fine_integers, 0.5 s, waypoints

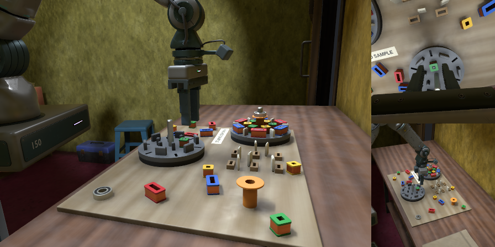R 527 -20 904, -1 0 -100, -36 -93 0, 35. Camera 579 -613 1042, -10 96 -25, 99 9 -5
52749,-1964,90377,30871,-5770,-115,3479

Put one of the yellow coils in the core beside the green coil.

64516,-7259,91743,28901,-12343,-147,3483
